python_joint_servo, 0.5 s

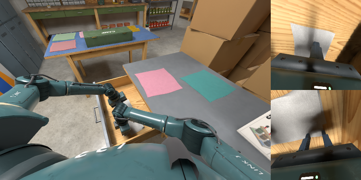R joints 53 -17 -96 61 -124 78 133, 330 170 672, 1 0 -100, -75 -66 -1, 39. L joints 61 50 -97 85 76 -41 -100, 490 243 670, 22 -26 -94, 62 -71 34, 0. Torso joints 352. Base. Head 18 46. Camera 106 25 1281, 66 22 -72, 31 -95 0
right.servo_j([0.927, -0.298, -1.681, 1.072, -2.169, 1.369, 2.318])
right.gripper.move(0.039)
left.servo_j([1.064, 0.866, -1.687, 1.482, 1.323, -0.711, -1.744])
left.gripper.move(0.000)
torso.move(0.352)
base.move(0.000, 0.000, 0.000)
head.move(0.320, 0.799)

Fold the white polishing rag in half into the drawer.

right.servo_j([0.914, -0.307, -1.689, 1.041, -2.173, 1.351, 2.306])
left.servo_j([1.061, 0.864, -1.689, 1.476, 1.327, -0.711, -1.749])
